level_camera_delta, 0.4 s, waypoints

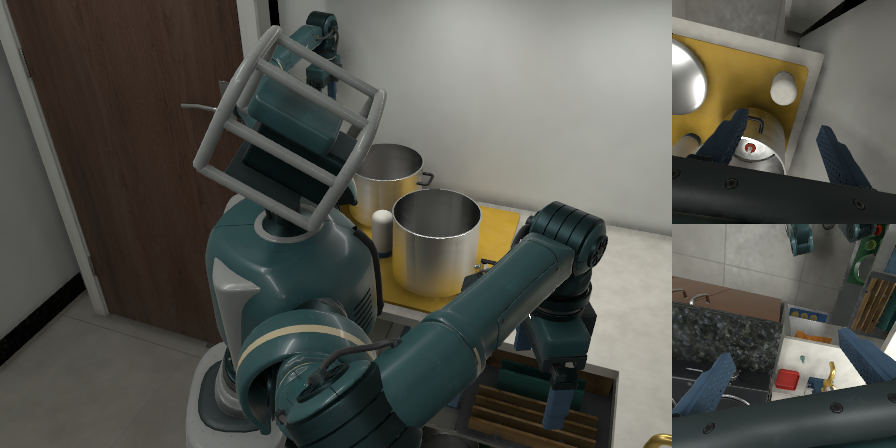R 217 598 520, 0 100 0, -4 0 100, 110. L -55 691 1521, -1 100 0, 40 0 92, 73. Base. Camera 951, -2 57 82, 100 4 0

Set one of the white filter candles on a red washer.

R500500500 L505663499500500500497 B500500500
